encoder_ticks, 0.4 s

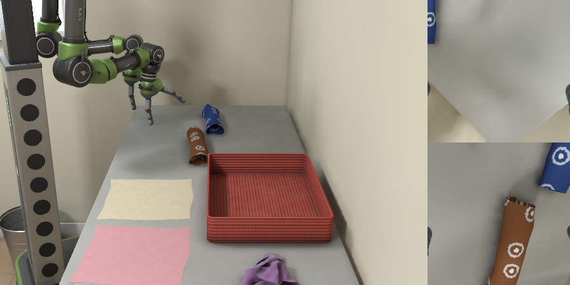R joints -23 -16 112 4 -105 24, 389 -106 928, 50 0 -87, 87 0 50, 126, tips 0 -75 146, 12 74 147, -12 74 147. L joints -24 -16 112 4 -106 25, 388 110 926, 49 0 -87, -87 -1 -49, 126, tips 0 75 146, 12 -74 147, -12 -74 147. Torso joints 786. Base. Camera -296 -1987 1587, 40 84 -37, 90 -43 0
1784,1867,3327,2096,850,2320,126,0,-75,146,12,74,147,-12,74,147,1771,1872,3322,2098,845,2337,126,0,75,146,12,-74,147,-12,-74,147,786,0,0,2048

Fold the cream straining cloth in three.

1783,1866,3327,2096,850,2321,126,0,-75,146,12,74,147,-12,74,147,1771,1871,3322,2098,846,2337,126,0,75,146,12,-73,147,-12,-73,147,786,-39,-74,1994
